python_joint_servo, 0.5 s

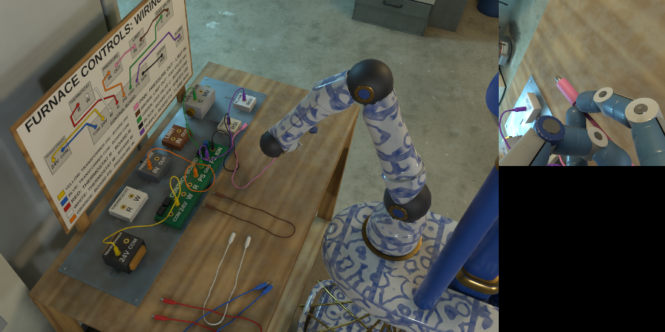R joints 11 23 12 127 106 -58 143, 436 -190 973, 8 -76 -64, -6 64 -76, 13, tips 0 28 101, 8 -1 142, -7 -2 142. Torso joints 537. Base. Camera 127 798 2071, 26 -58 -77, -91 -42 1
arm.servo_j([0.186, 0.396, 0.214, 2.221, 1.853, -1.006, 2.493])
arm.gripper.move(0.013)
arm.move_thumb(0.000, 0.028, 0.101)
arm.move_index(0.008, -0.001, 0.142)
arm.move_middle(-0.007, -0.002, 0.142)
torso.move(0.537)
base.move(0.000, 0.000, 0.000)

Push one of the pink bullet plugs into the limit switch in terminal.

arm.servo_j([0.205, 0.063, 0.251, 2.175, 2.101, -1.105, 2.066])
arm.move_index(-0.007, -0.003, 0.134)
arm.move_middle(0.007, -0.003, 0.134)
